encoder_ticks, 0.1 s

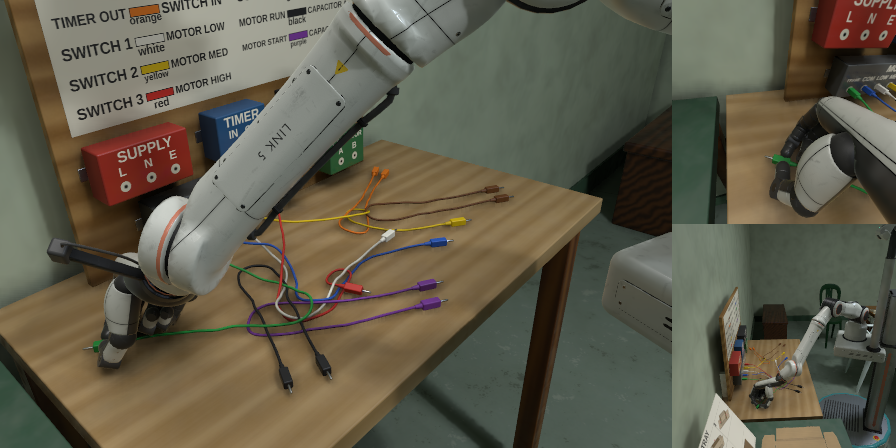R joints -62 64 72 112 -35 -21, 525 685 -2, 11 47 -88, 97 -23 0, 0, tips 25 51 154, 26 79 156, 9 61 102, -14 57 91, -30 56 82. Torso joints 576. Base. Camera -145 654 497, 79 -37 -48, -44 -90 -4
1338,2779,2862,3325,1650,1812,0,25,51,154,26,79,156,9,61,102,-14,57,91,-30,56,82,576,0,0,2048

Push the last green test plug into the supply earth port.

1338,2779,2861,3324,1650,1813,0,27,65,148,29,65,149,9,61,97,-14,57,87,-29,57,78,576,0,0,2048
